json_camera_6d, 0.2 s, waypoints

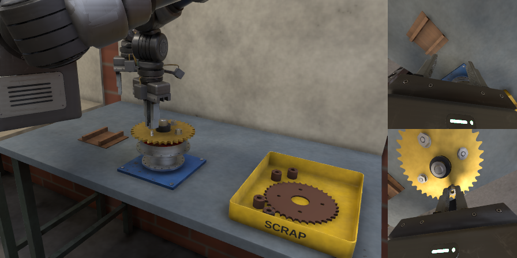R -118 -18 883, -3 93 37, 69 28 -67, 16. L -220 -134 1119, -3 93 36, 100 0 10, 70. Base. Camera 471, 3 -93 -36
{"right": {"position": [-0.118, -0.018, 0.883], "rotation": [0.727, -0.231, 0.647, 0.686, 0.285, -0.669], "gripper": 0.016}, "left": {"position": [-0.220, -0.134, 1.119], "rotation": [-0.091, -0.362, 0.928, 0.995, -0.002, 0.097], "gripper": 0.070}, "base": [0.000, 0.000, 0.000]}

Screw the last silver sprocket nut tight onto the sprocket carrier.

{"right": {"position": [-0.118, -0.012, 0.886], "rotation": [0.733, -0.224, 0.642, 0.680, 0.286, -0.676], "gripper": 0.000}, "left": {"position": [-0.220, -0.134, 1.118], "rotation": [-0.092, -0.366, 0.926, 0.995, -0.005, 0.097], "gripper": 0.070}, "base": [0.000, 0.000, 0.000]}
